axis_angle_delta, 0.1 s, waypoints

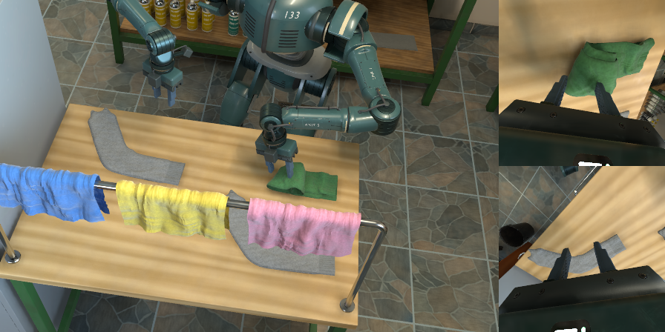R 447 -178 973, 0 0 -100, 17 99 0, 44. L 432 206 856, 0 26 -97, 2 97 26, 52. Base. Camera 1440 508 2210, -57 -23 -79, -45 89 7

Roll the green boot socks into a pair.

right position: 0.0 0.0 0.0; rotation: -0.92 0.08 -0.39 0.2
left position: 0.1 -0.2 -2.7; rotation: -0.12 0.00 -0.99 3.9
base: 0.0 0.0 0.0
